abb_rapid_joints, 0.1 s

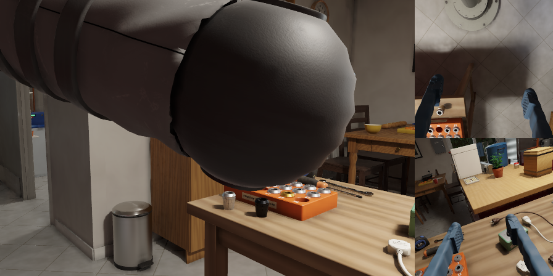R joints 15 71 -15 137 32 -95 -75, 553 -457 303, 89 -41 -21, -43 -90 -5, 70. L joints 113 24 -91 110 -103 110 -153, 415 33 298, 0 0 -100, 38 92 0, 124. Camera -67 -685 286, 78 62 -14, 62 -78 1
T_ROB_R: MoveAbsJ [15.2,71.2,-15.0,137.1,32.2,-94.8,-75.4], vmax, fine, tool0;
T_ROB_R: g_MoveTo 70.2;
T_ROB_L: MoveAbsJ [113.3,24.1,-91.5,109.7,-102.9,110.1,-152.6], vmax, fine, tool0;
T_ROB_L: g_MoveTo 124.0;

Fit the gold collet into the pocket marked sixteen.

T_ROB_R: MoveAbsJ [15.1,71.3,-15.0,136.9,32.2,-94.4,-75.4], vmax, fine, tool0;
